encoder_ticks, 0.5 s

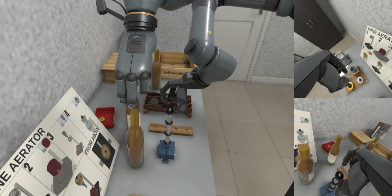R joints 83 53 -91 113 -126 93 -29, 496 -120 213, 23 12 -96, 44 -90 -1, 23, tips 17 19 108, 26 74 109, 6 44 75, -13 40 66. L joints 117 34 -108 84 109 -91 144, 615 60 375, -2 -17 -98, -13 -98 17, 11, tips 16 -32 123, 25 -60 125, 6 -60 124, -14 -43 56. Torso joints 789. Camera 586 443 616, -1 -84 -54, -100 1 1
2990,2650,1016,3334,613,3108,1713,23,17,19,108,26,74,109,6,44,75,-13,40,66,3378,2439,818,3000,3287,1014,3692,11,16,-32,123,25,-60,125,6,-60,124,-14,-43,56,789

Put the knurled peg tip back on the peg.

3027,2842,1039,3462,657,3097,1644,23,17,19,108,26,73,109,6,44,75,-13,40,66,3378,2436,818,3000,3288,1013,3694,0,19,-42,121,24,-51,122,6,-57,122,-13,-43,56,789
